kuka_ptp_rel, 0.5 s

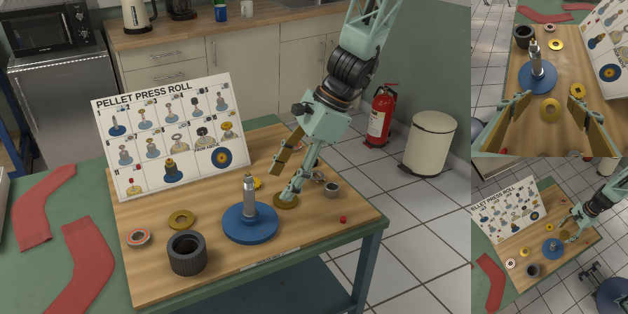R joints -7 51 113 78 27 34, 760 239 102, 9 46 -88, 98 -20 0, 98. Torso joints 262. Camera 84 617 719, 77 -28 -57, -38 -92 -5

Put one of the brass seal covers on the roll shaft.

PTP_REL {A1 1.27, A2 3.65, A3 -1.47, A4 3.17, A5 -0.08, A6 -4.92}
